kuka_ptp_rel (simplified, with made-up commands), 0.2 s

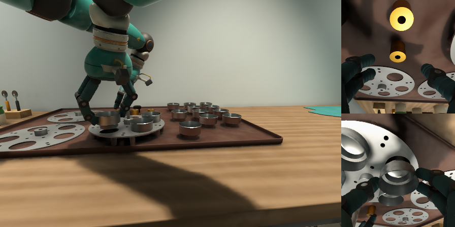R joints 130 -4 -80 56 -89 66 113, 423 335 69, 14 33 -93, -91 41 0, 48, tips 0 -33 145, 12 32 146, -12 33 147. L joints 113 63 -96 47 -89 98 -137, 598 480 59, -25 34 -91, -81 -58 1, 65, tips 0 42 145, 12 -40 146, -12 -41 147. Torso joints 375. Base. Head 27 13. Camera 177 43 150, 87 45 -22, 46 -89 0

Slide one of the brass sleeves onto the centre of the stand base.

R: GRIP(33.5)
L: PTP_REL {A1 -0.13, A2 -0.20, A3 0.00, A4 -0.45, A5 -0.02, A6 -0.12, A7 -0.24}
L: GRIP(60.7)
L: SET_thumb({thumb_x 0.0, thumb_y -3.6, thumb_z 0.0})
L: SET_index({index_x 0.0, index_y 3.8, index_z 0.0})
L: SET_middle({middle_x 0.0, middle_y 3.8, middle_z 0.0})
